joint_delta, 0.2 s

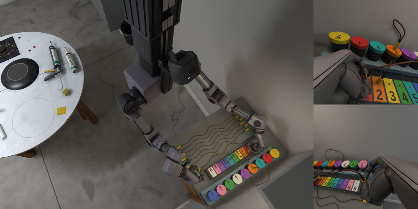R joints 29 -3 120 22 -103 47, 562 -146 206, 9 71 -70, 96 -25 -12, 0, tips 15 36 109, 22 56 110, 5 45 62, -12 44 55, -28 40 50. L joints 44 12 59 50 -69 16, 708 234 53, -2 -76 -65, -99 -8 12, 0, tips 16 -35 109, 22 -56 110, 5 -45 63, -12 -43 56, -28 -40 51. Torso joints 513. Base. Camera 454 -369 1367, -29 25 -92, 66 75 -1

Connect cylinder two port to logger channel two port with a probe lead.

R500500500500500500499t502508496i499492495m500500500r500500500l500500500 L502500499500498502501t500500500i500499500m500500500r500499500l500499499 B500500500
